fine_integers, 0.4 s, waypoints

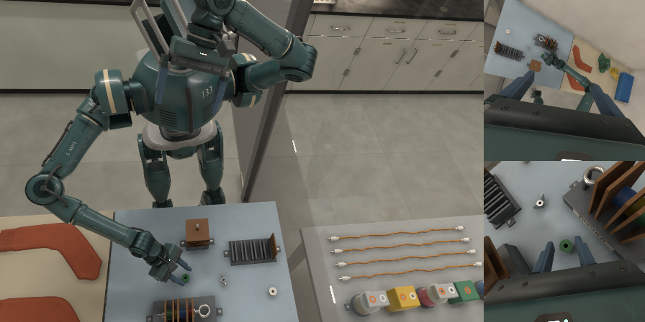R 535 -118 40, 41 49 -77, 76 -65 -1, 40. L 342 -48 654, 43 -35 -83, -13 -93 33, 110. Base. Camera 805 -149 1153, -49 27 -83, 32 94 12
53476,-11783,3995,-24566,-11309,-8820,4030,34234,-4791,65362,27054,-714,6444,11000,0,0,0

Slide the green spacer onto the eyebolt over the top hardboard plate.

53816,-11440,1708,-24516,-11301,-8926,3727,34227,-4814,65377,27053,-714,6442,11000,-8,-6,-1
